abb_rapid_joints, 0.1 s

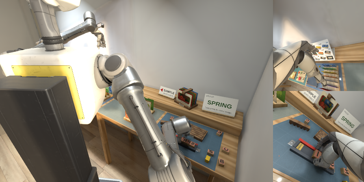R joints -49 34 9 124 12 -42 40, 223 -555 35, 4 0 -100, 87 -49 3, 35, tips 14 24 134, 26 75 135, 7 75 136, -12 46 61. L joints 85 39 -51 103 60 -102 71, 688 56 523, 0 0 -100, -100 0 0, 104, tips 9 10 133, 25 -112 135, 6 -113 135, -11 -113 131. Torso joints 839. Base. Camera -435 -365 701, 88 11 -45, 11 -99 -3
T_ROB_R: MoveAbsJ [-49.4,33.6,9.0,123.7,12.0,-41.9,40.4], vmax, fine, tool0;
T_ROB_R: g_MoveTo 35.4;
T_ROB_R: Set_thumb [14.2,23.8,133.8];
T_ROB_R: Set_index [25.8,75.4,135.4];
T_ROB_R: Set_middle [7.2,75.3,135.8];
T_ROB_R: Set_ring [-11.6,46.4,60.8];
T_ROB_L: MoveAbsJ [85.1,39.5,-50.7,103.2,59.8,-101.7,71.5], vmax, fine, tool0;
T_ROB_L: g_MoveTo 103.7;
T_ROB_L: Set_thumb [8.8,9.9,133.1];
T_ROB_L: Set_index [24.9,-112.5,134.8];
T_ROB_L: Set_middle [6.5,-112.5,135.3];
T_ROB_L: Set_ring [-11.4,-113.3,131.3];
Set_torso [839.5];
Set_base [0.0,0.0,0.0];

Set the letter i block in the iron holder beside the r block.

T_ROB_R: MoveAbsJ [-49.7,33.8,9.3,124.2,12.2,-42.1,40.5], vmax, fine, tool0;
T_ROB_R: g_MoveTo 57.2;
T_ROB_R: Set_thumb [12.2,9.8,133.8];
T_ROB_R: Set_index [25.8,86.5,135.4];
T_ROB_R: Set_middle [7.2,86.3,135.8];
T_ROB_R: Set_ring [-10.6,44.0,67.1];
